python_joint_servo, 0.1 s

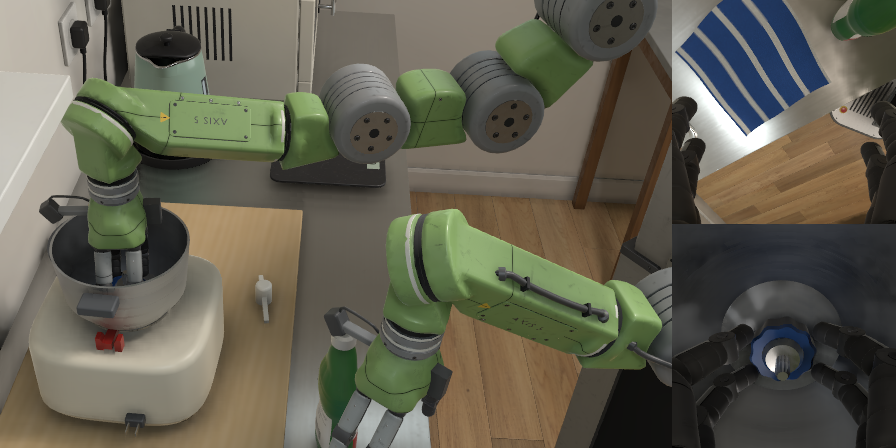R joints 21 40 37 23 136 126 -127, 629 -413 167, 0 0 -100, -49 -87 0, 44, tips 18 -30 146, 18 30 146, -18 30 146, -18 -30 147. L joints -26 3 64 53 116 152 162, 519 -16 198, 8 -4 -100, -94 -34 -7, 126, tips 18 74 147, 18 -74 147, -18 -74 147, -18 74 147. Torso joints 822. Base. Camera 921 388 925, -49 -62 -62, -81 58 6
right.servo_j([0.374, 0.700, 0.653, 0.408, 2.367, 2.196, -2.212])
right.gripper.move(0.044)
right.move_thumb(0.018, -0.030, 0.146)
right.move_index(0.018, 0.030, 0.146)
right.move_middle(-0.018, 0.030, 0.146)
right.move_ring(-0.018, -0.030, 0.147)
left.servo_j([-0.453, 0.055, 1.120, 0.917, 2.032, 2.654, 2.830])
left.gripper.move(0.126)
left.move_thumb(0.018, 0.074, 0.147)
left.move_index(0.018, -0.074, 0.147)
left.move_middle(-0.018, -0.074, 0.147)
left.move_ring(-0.018, 0.074, 0.147)
torso.move(0.822)
base.move(0.000, 0.000, 0.000)

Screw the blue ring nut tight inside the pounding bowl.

right.servo_j([0.374, 0.699, 0.661, 0.397, 2.372, 2.187, -2.289])
right.gripper.move(0.037)
right.move_thumb(0.018, -0.027, 0.146)
right.move_index(0.018, 0.025, 0.146)
right.move_middle(-0.018, 0.026, 0.146)
right.move_ring(-0.018, -0.025, 0.147)
